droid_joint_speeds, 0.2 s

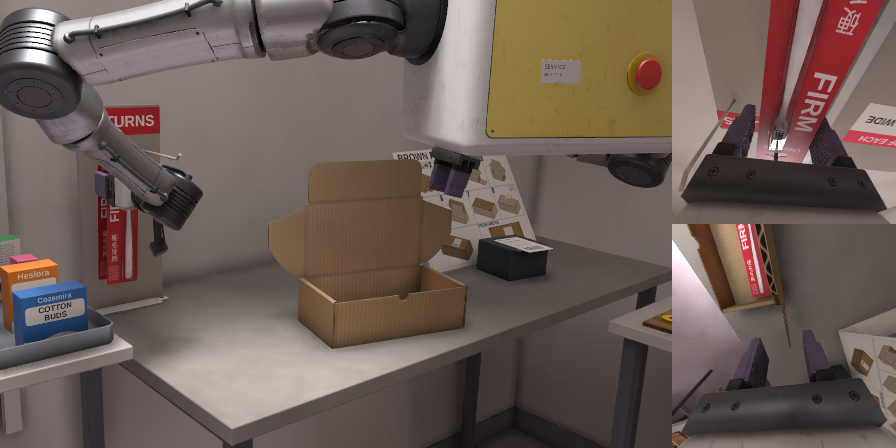R joints 46 34 -50 99 65 -95 -47, 520 -163 238, 0 24 -97, 99 11 2, 44. L joints 66 66 -111 106 -37 -76 -52, 542 453 263, 93 36 1, -36 93 0, 65. Torso joints 470. Base. Camera -763 542 496, 91 -34 -23, -34 -94 4

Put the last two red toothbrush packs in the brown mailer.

[0.00, 0.00, 0.00, 0.01, 0.00, 0.00, 0.00, 0.53, 0.03, -0.08, 0.07, -0.25, 0.05, 0.20, 0.04, 0.31, 0.000, 0.000, 0.000, 0.00]
